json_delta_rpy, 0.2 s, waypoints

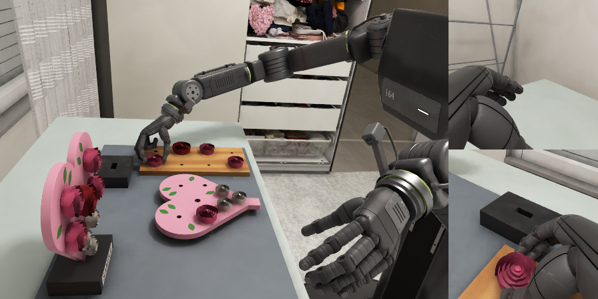R 666 -176 42, -4 48 -88, 100 9 0, 35, tips 13 16 104, 20 64 105, 5 63 105, -8 34 54, -18 33 49. L 484 360 211, 77 -15 -61, -38 -88 -27, 81, tips 13 10 103, 18 -89 104, 3 -90 105, -11 -90 102, -24 -88 86. Base. Camera 653 646 480, -18 -88 -44, -98 16 8

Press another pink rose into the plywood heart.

{"right": {"position": {"x": 0.0, "y": 0.4, "z": 3.7}, "grip": 0.24, "thumb": {"thumb_x": 2.7, "thumb_y": 27.6, "thumb_z": -8.9}, "index": {"index_x": -2.0, "index_y": -14.7, "index_z": -3.6}, "middle": {"middle_x": -1.1, "middle_y": -14.7, "middle_z": -5.1}, "ring": {"ring_x": 0.0, "ring_y": 0.0, "ring_z": -1.4}, "little": {"little_x": 0.7, "little_y": 0.0, "little_z": -1.1}}, "left": {"position": {"x": 0.1, "y": -0.1, "z": 0.0}}}
